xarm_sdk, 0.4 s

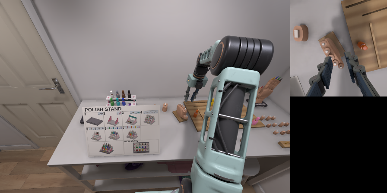R 588 -190 190, 6 2 -100, 1 -100 -1, 31. Base. Head -2 40. Camera 5 132 712, 76 -3 -65, -3 -100 0
arm.set_servo_cartesian([588.5, -189.6, 189.6, -179.2, -3.7, 0.7])
arm.set_gripper_position(190)
base.move(0.0, 0.0, 0.0)
head.move(-2.0, 40.3)

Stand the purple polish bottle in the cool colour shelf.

arm.set_servo_cartesian([576.1, -291.4, 171.7, -179.4, -4.8, 0.7])
base.move(0.0, -0.3, 0.0)
